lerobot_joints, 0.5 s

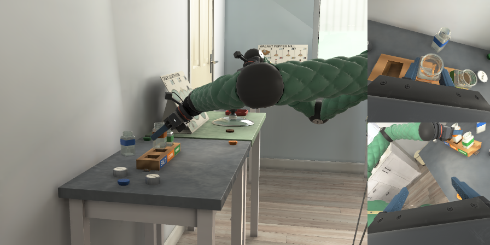R joints 49 39 -36 120 -76 73 -4, 650 -46 1006, -9 87 -49, 91 -13 -39, 110. L joints 88 57 -100 111 -147 64 82, 875 319 850, 76 13 -64, 17 -99 0, 43. Torso joints 548. Camera 112 1831 1188, 39 -90 -17, -92 -40 -1
{"right_j1.pos": 49.1, "right_j2.pos": 39.3, "right_j3.pos": -35.8, "right_j4.pos": 119.6, "right_j5.pos": -75.8, "right_j6.pos": 72.5, "right_j7.pos": -4.5, "right_grip.pos": 100, "left_j1.pos": 88.0, "left_j2.pos": 56.6, "left_j3.pos": -99.6, "left_j4.pos": 111.3, "left_j5.pos": -146.7, "left_j6.pos": 64.3, "left_j7.pos": 82.1, "left_grip.pos": 39, "t1.pos": 548.3}

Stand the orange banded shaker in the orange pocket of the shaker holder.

{"right_j1.pos": 49.1, "right_j2.pos": 39.3, "right_j3.pos": -35.8, "right_j4.pos": 119.6, "right_j5.pos": -75.8, "right_j6.pos": 72.5, "right_j7.pos": -4.5, "right_grip.pos": 100, "left_j1.pos": 87.3, "left_j2.pos": 56.5, "left_j3.pos": -99.6, "left_j4.pos": 111.2, "left_j5.pos": -147.4, "left_j6.pos": 64.1, "left_j7.pos": 82.5, "left_grip.pos": 30, "t1.pos": 548.3}
